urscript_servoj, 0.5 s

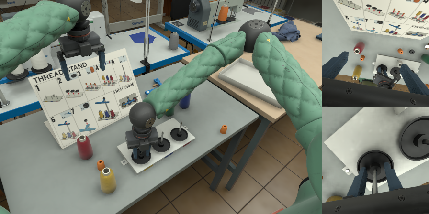R joints 106 26 -114 122 -87 68 -68, 587 18 37, 0 0 -100, -34 -94 0, 36. L joints 109 35 -91 95 -74 98 -119, 795 113 329, 0 0 -100, 0 -100 0, 110. Torso joints 543. Base. Camera 164 304 745, 57 -48 -67, -59 -80 8
servoj([1.8459, 0.4531, -1.9911, 2.1235, -1.5177, 1.1892, -1.1832]) # right
rq_move(171) # right
servoj([1.9018, 0.6125, -1.5920, 1.6518, -1.2936, 1.7136, -2.0850]) # left
rq_move(0) # left
set_torso([0.543])
set_base([0.000, 0.000, 0.0000])

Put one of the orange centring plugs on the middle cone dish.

servoj([1.8543, 0.4579, -1.9824, 2.1242, -1.5042, 1.1979, -1.1901]) # right
rq_move(135) # right
set_base([0.000, 0.000, 0.0002])
